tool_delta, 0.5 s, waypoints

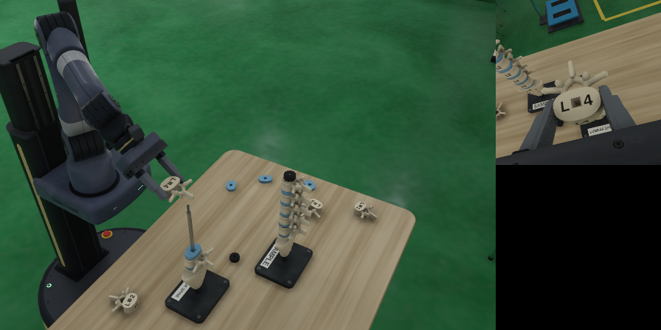R -177 731 819, 66 66 -37, -50 1 -87, 52. Base. Camera 1089, 0 63 77, 100 0 0

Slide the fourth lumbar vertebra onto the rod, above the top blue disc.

R523508549500500500493 B500500500
